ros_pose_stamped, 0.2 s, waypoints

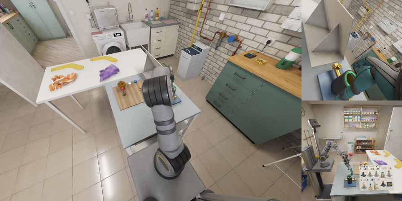R 492 -261 163, 6 2 -100, 46 -89 1, 81, tips 13 -9 104, 18 87 105, 3 87 105. Base. Head -26 50. Camera 9 124 695, 58 -28 -77, -44 -90 0
pose: {position: {x: 0.4917, y: -0.2612, z: 0.1630}, orientation: {x: -0.971, y: -0.235, z: -0.030, w: 0.002}}
gripper: {position: 0.0806}
thumb: {thumb_x: 0.0131, thumb_y: -0.0093, thumb_z: 0.1037}
index: {index_x: 0.0178, index_y: 0.0872, index_z: 0.1049}
middle: {middle_x: 0.0034, middle_y: 0.0872, middle_z: 0.1052}
base: {forward: 0.0000, left: 0.0000, turn_left: 0.000}
head: {pan: -0.454, tilt: 0.872}

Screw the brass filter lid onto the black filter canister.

pose: {position: {x: 0.5384, y: -0.2116, z: 0.1740}, orientation: {x: -0.958, y: -0.277, z: -0.067, w: 0.007}}
gripper: {position: 0.0769}
thumb: {thumb_x: 0.0131, thumb_y: -0.0023, thumb_z: 0.1046}
index: {index_x: 0.0178, index_y: 0.0862, index_z: 0.1049}
middle: {middle_x: 0.0033, middle_y: 0.0862, middle_z: 0.1052}
base: {forward: 0.0000, left: -0.0001, turn_left: 0.000}
head: {pan: -0.452, tilt: 0.872}
